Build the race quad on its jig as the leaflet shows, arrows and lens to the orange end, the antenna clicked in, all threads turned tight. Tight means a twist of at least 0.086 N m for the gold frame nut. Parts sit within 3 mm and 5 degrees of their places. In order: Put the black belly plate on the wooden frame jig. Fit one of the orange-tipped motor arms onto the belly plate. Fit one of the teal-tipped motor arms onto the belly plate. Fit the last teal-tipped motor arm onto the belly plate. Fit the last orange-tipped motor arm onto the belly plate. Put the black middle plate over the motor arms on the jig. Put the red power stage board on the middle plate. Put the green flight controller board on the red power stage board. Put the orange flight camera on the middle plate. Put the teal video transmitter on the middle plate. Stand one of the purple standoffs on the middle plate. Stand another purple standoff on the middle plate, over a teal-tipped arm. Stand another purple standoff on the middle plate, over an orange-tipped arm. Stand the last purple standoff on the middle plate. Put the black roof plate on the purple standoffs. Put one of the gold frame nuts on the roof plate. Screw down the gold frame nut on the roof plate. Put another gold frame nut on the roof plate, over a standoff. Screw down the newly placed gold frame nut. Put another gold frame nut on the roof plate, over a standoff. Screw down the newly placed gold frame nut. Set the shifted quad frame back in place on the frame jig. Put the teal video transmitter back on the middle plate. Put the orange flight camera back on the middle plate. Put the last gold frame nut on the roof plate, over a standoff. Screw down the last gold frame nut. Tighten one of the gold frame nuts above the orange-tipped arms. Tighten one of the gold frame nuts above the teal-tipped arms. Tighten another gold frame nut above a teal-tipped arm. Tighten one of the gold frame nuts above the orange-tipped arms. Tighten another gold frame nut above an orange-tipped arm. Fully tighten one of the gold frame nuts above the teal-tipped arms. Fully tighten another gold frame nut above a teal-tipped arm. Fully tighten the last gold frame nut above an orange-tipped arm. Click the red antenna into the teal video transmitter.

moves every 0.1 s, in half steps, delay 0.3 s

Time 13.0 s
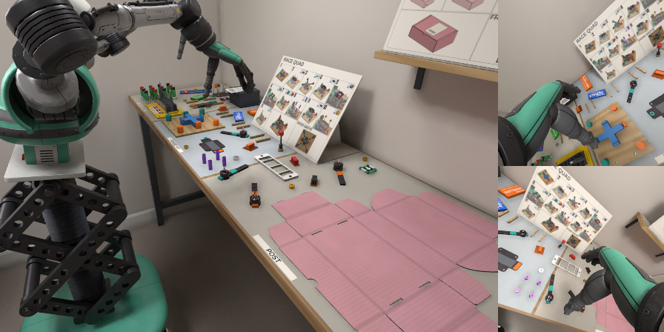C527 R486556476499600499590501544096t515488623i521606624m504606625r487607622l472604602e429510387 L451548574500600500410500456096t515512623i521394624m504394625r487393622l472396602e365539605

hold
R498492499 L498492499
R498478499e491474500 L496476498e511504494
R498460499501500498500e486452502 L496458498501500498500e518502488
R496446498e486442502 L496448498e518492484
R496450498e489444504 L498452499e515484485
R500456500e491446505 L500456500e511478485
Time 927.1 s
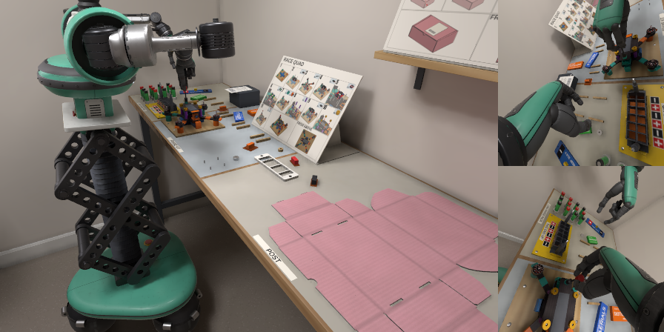C527 R433583591503600498478502598006t515534624i523553624m505558624r490543556l478542551e480525496 L418573649500600500407500538021t515478625i515428625m506456575r490460566l479461560e317522639

R502492501
R502490501
hold
hold
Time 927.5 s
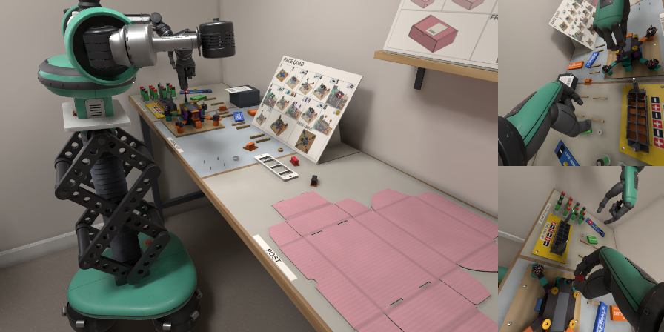C527 R433583591503600498478503598007t515535624i523554624m505559624r490543556l478542551e480525496 L418573649500600500407500538021t515478625i515428625m506456575r490460566l479461560e317522639

hold
R496496500501496498500
R492498498501494498500
R492500498501494498500
R494504499501494498500t502522492i498491497m500488495
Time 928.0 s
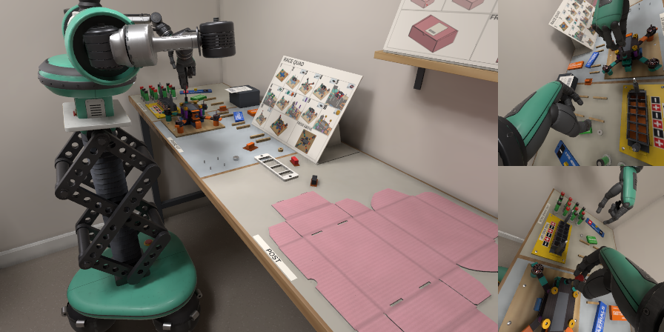C527 R433582591503600498478503598006t515535624i523554624m505559625r490543556l478542551e480525496 L419573649500600500407500538021t515478625i515428625m506456575r490460566l479461560e317522639

hold
hold
hold
R498496499
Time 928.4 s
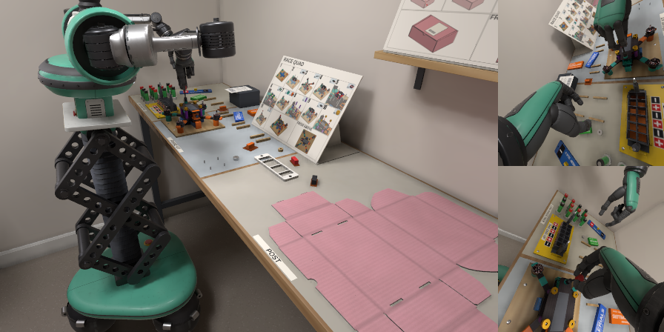C527 R432583591504600499474502597006t515535624i523554624m505559625r490543556l478542551e480525496 L419573649500600500407500538021t515478625i515428625m506456575r490460566l479461560e317522639

R498494499
hold
hold
R497498501
R497500501
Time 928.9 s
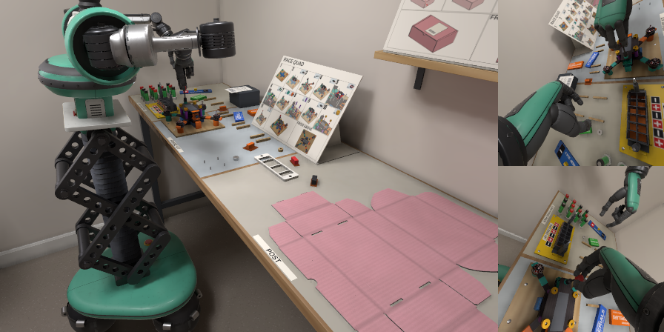C527 R432582591504600499474502596006t515534624i523553625m505558625r490543556l478542551e480525496 L419573649500600500407500538021t515478625i515428625m506456575r490460566l479461560e317522639

hold
R500500500
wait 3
Rt500512496i499496498m501494497
Rt500501500i500500501m500499500
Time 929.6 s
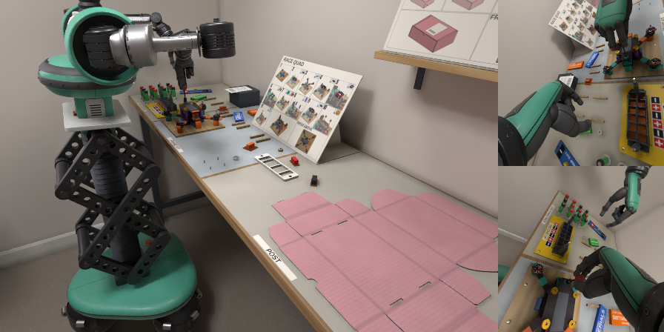C527 R432583591504600499474502596007t515534624i523554625m505559625r490543556l478542551e480525496 L418573649500600500407500538021t515478625i515428625m506456575r490460566l479461560e317522639

Rt500499500i500501500m500501500
Rt500499500i500501500m499502500
Rt500499499i500502499
Rt500498500i500503500m500503500
Rt501492500i501513500m501508500r500498503l500499503
Rt500488500i500517500m501513500r500499503
Rt500488500i500517500m501514500r500498506l501498506
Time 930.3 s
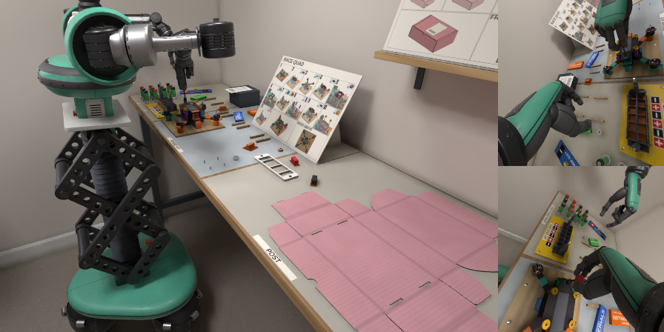C527 R432583591504600499474502596012t515531624i523556625m504561625r490543556l478542551e480525496 L418573649500600500407500538021t515478625i515428625m506456575r490460566l479461560e317522639

Rm501508500r500500504l500499503
Rr500500502l500500503
Rr500500502l500500502
Rr500500502
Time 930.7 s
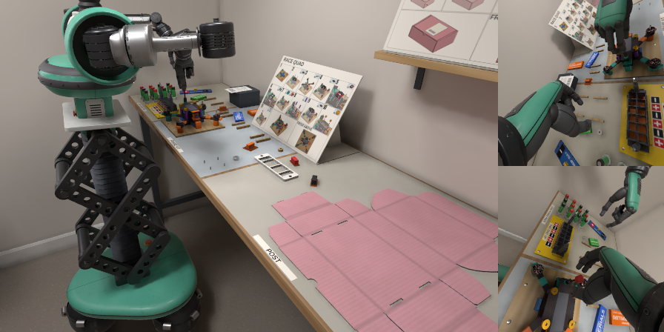C527 R432583591504600499474502596040t515519624i524574625m505575625r490541561l478540556e480525496 L418573649500600500407500538021t515478625i515428625m506456575r490460566l479461560e317522639

Rr500500502
Rr500500502l501500501
hold
Rr500499501
Rr500499501l500499501
R498494499
R498484499e499486502
R502466496500502500500e499478497
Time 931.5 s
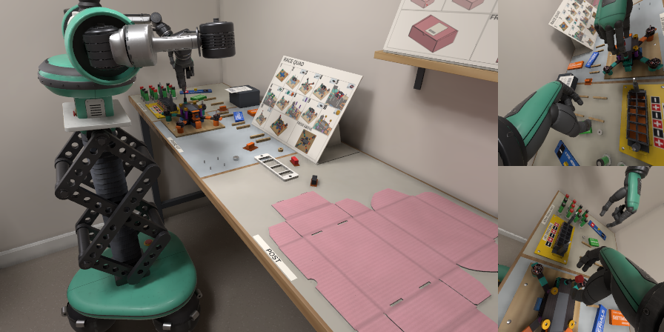C527 R432583591504600499474502596045t515517624i524576625m506576625r490541565l479540559e480525496 L418573649500600500407500538021t515478625i515428625m506456575r490460566l479461560e317522639

R507446490e500474487
R525446466500504500500e505474453
R548468431499508502500
R567488404501512503500
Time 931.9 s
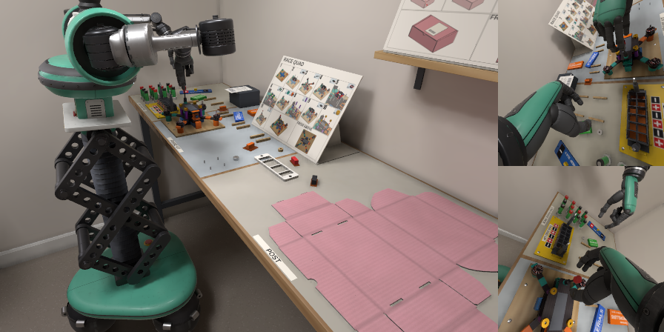C527 R432579591504600499474503597045t515517624i524576625m506576625r490540566l478539560e480523495 L418574649500600500407500538021t515478625i515428625m506456575r490460566l479461560e317523639

R575500393499514502500
R575502393499514502500e481508361
R575502393499514502500
R575502393500514500500
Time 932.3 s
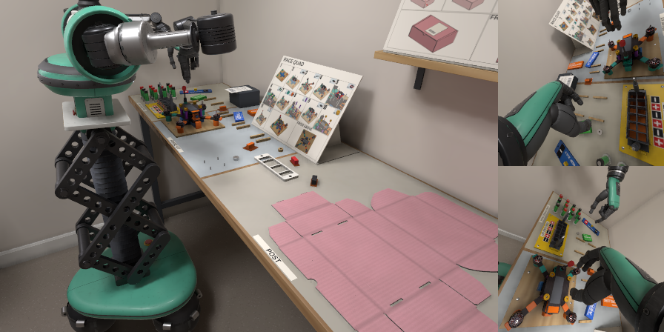C527 R441572578503600499480502598045t515517624i524576625m506576625r490540566l478539560e481520478 L418574650500600500407500538021t515478625i515428625m506456575r490460566l479461560e317522639

R575502393500514500500
R575504393499514502500
R578504392499514502500
R578504392499516502500
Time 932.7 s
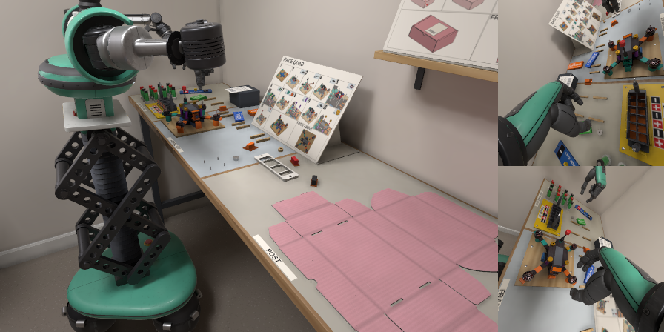C527 R457572555502600499490501600045t515517624i524576625m506576625r490540566l478539560e475524448 L419573649500600500407500538021t515478625i515428625m506456575r490460566l479461560e317522639

R577502394499516502500
R575502393499514502500
R575502393500514500500
R574502395500514500500
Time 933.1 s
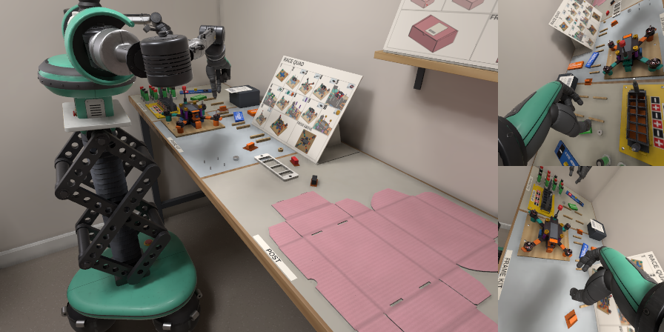C527 R473573533501600500501500600045t515517624i524576625m506576625r490540566l478539560e458527426 L418573649500600500407500538021t515478625i515428625m506456575r490460566l479461560e317522639

R572502398500514500500e455506474
R565502408500512500500e468506483
R554500424499510502500e479504489
R539500444e490502493
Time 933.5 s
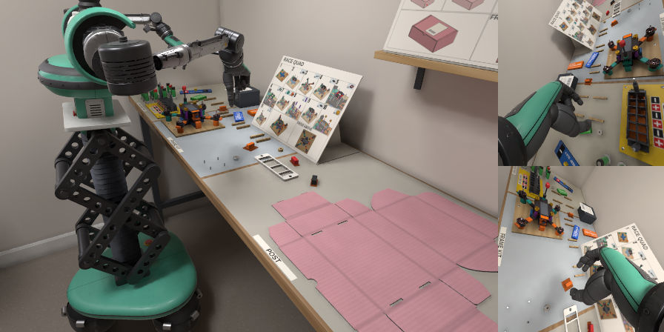C527 R489573510500600500512500599045t515517624i524576625m506576625r490540566l478539560e443528416 L418573649500600500407500538021t515478625i515428625m506456575r490460566l479461560e317522639

R524502463498504499500
R514500482498504499500
R506500494
hold
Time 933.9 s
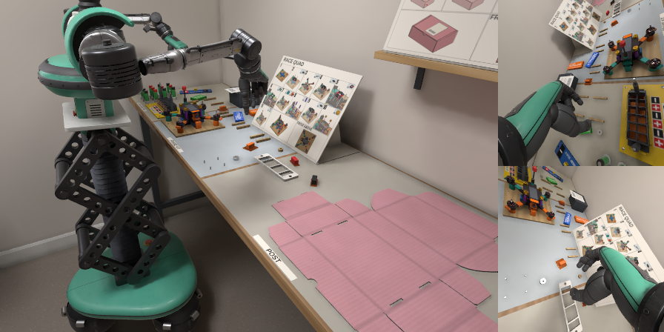C527 R501574493499600501519500598045t515517624i524576625m506576625r490540566l478539560e438529413 L418573649500600500407500538021t515478625i515428625m506456575r490460566l479461560e317522639

hold
hold
hold
hold
R499500502
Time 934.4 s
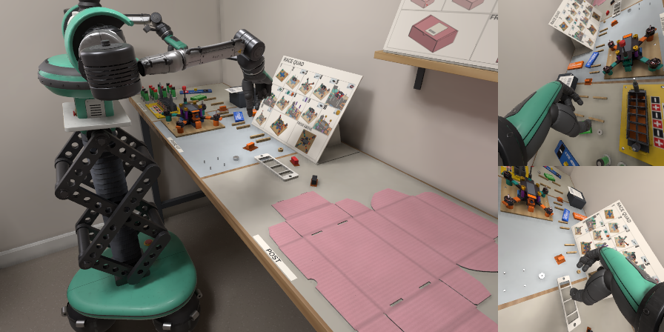C527 R503574491500600500520500598045t515517624i524576625m506576625r490540566l478539560e437529413 L418573649500600500407500538021t515478625i515428625m506456575r490460566l479461560e317522639

hold
hold
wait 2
R500498500
hold
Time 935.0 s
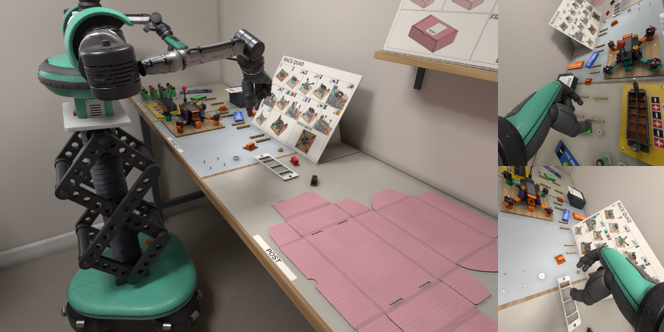C527 R503574491500600500520500598045t515517624i524576625m506576625r490540566l478539560e437529413 L418573649500600500407500538021t515478625i515428625m506456575r490460566l479461560e317522639

hold
hold
hold
hold
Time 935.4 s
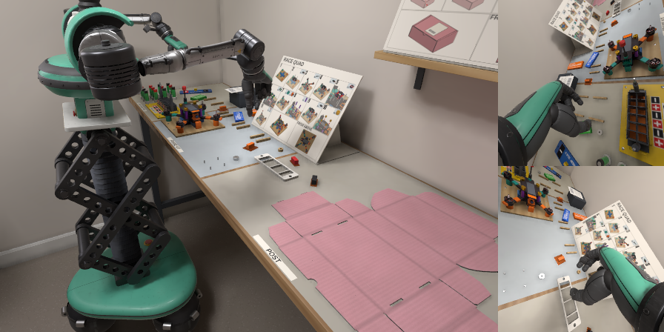C527 R503573491500600500520500598045t515517624i524576625m506576625r490540566l478539560e437529413 L418573649500600500407500538021t515478625i515428625m506456575r490460566l479461560e317522639

hold
hold
hold
hold
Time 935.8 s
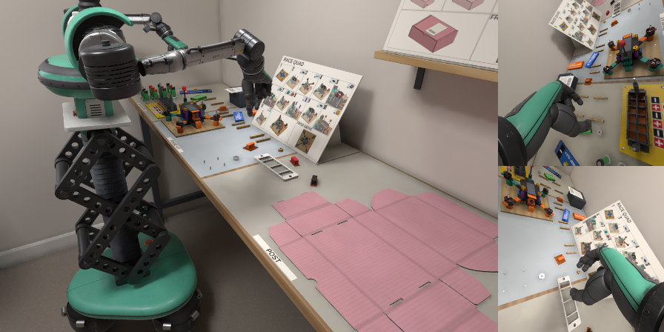C527 R503573491500600500520500598045t515517624i524576625m506576625r490540566l478539560e437529413 L418573649500600500407500538021t515478625i515428625m506456575r490460566l479461560e317522639

done
